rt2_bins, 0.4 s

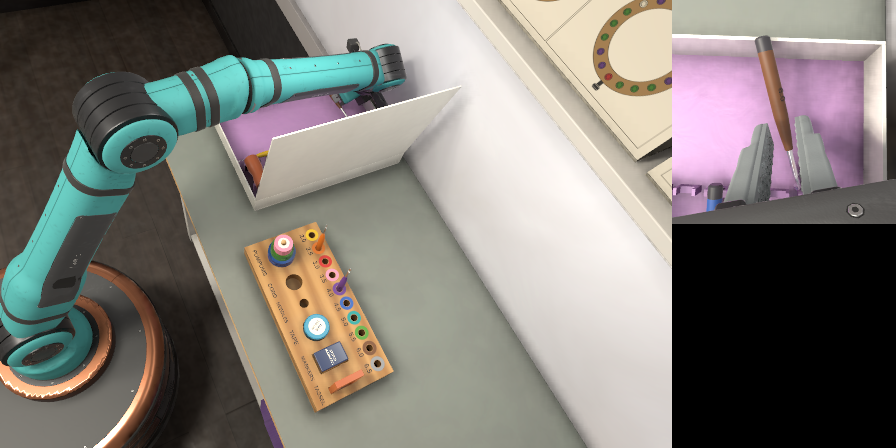R 931 20 842, 9 48 -87, 100 0 10, 19. Camera 230 -516 1743, 43 25 -87, 74 -64 18

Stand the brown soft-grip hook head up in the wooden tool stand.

0 128 134 108 128 128 128 211
